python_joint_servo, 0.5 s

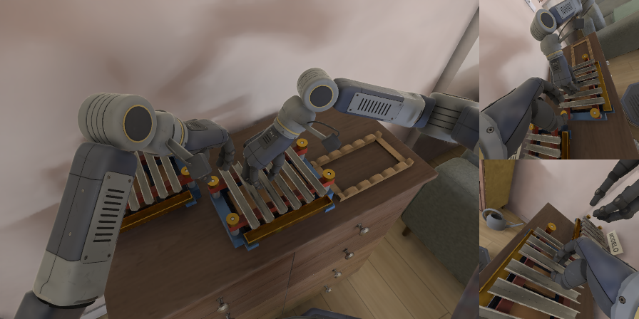R joints 32 60 -74 97 78 -71 -27, 437 5 1024, 1 4 -100, 13 99 4, 15, tips 15 30 124, 24 60 125, 7 61 125, -10 42 56, -22 42 51. L joints 48 75 -63 103 94 -85 -20, 440 114 1144, 0 0 -100, -30 95 0, 26, tips 15 -26 124, 24 -67 125, 7 -67 126, -10 -40 66, -21 -39 59. Torso joints 667. Base. Camera 115 224 1588, 56 -28 -78, -53 -85 -7
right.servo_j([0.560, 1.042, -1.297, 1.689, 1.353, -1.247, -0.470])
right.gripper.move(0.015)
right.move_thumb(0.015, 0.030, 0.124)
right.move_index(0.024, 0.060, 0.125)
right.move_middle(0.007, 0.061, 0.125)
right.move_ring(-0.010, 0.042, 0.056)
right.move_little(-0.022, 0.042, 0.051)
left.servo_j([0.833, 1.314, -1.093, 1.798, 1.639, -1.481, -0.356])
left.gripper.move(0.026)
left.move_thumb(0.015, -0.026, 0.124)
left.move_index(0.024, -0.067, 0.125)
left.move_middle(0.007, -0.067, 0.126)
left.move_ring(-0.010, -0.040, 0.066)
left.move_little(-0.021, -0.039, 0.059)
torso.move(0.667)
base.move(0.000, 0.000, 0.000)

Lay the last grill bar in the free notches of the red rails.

right.servo_j([0.563, 1.035, -1.302, 1.687, 1.349, -1.244, -0.477])
right.gripper.move(0.001)
right.move_thumb(0.016, 0.031, 0.123)
right.move_index(0.024, 0.059, 0.125)
right.move_middle(0.007, 0.060, 0.124)
right.move_ring(-0.010, 0.043, 0.056)
left.move_thumb(0.015, -0.025, 0.124)
left.move_middle(0.007, -0.067, 0.125)
left.move_little(-0.021, -0.040, 0.059)
